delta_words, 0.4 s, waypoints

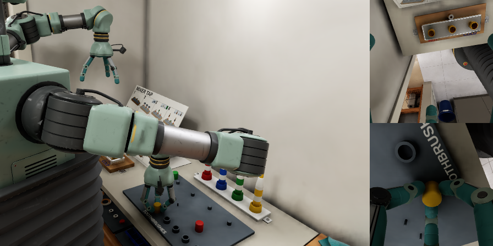R -49 564 772, 0 100 0, -92 -1 40, 21, tips 0 -18 146, 16 10 146, -16 9 146. L -332 255 1212, 0 100 0, 85 0 -52, 142, tips 0 82 147, 71 -41 147, -71 -41 147. Base. Camera 593, 2 34 94, 100 -7 0

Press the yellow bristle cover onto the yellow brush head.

R right 4 up 19 away 1 close 16t500510495i487492493m513492493 L right 0 tipaway 0 B500500500
